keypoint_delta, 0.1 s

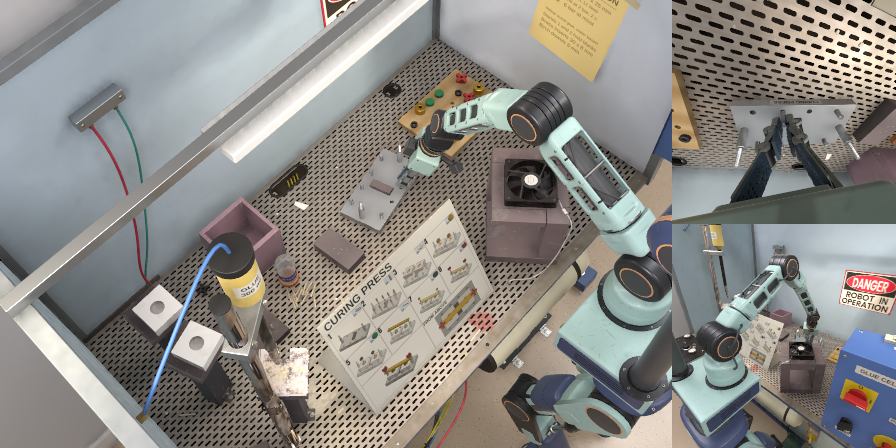R 20 1682 1122, -38 92 11, -25 1 -97, 9. Base. Camera 1746, -8 86 51, 100 9 0

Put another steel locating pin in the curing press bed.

R500507500498500492502500508 B500500500
